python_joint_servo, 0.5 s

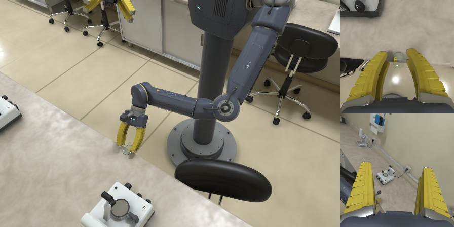R joints 79 59 -67 140 43 -45 -123, 541 -111 1302, 70 71 -7, 69 -65 32, 110. L joints 47 9 -77 85 36 -107 -58, 665 8 789, 68 20 -70, 28 -96 0, 47. Camera 1006 538 1711, -50 -42 -76, -65 76 0
right.servo_j([1.377, 1.037, -1.164, 2.451, 0.742, -0.788, -2.155])
right.gripper.move(0.110)
left.servo_j([0.821, 0.159, -1.345, 1.486, 0.635, -1.870, -1.011])
left.gripper.move(0.047)

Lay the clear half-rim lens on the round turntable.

right.servo_j([1.378, 1.036, -1.164, 2.451, 0.743, -0.791, -2.153])
left.servo_j([0.848, 0.218, -1.422, 1.524, 0.599, -1.687, -1.139])
left.gripper.move(0.046)
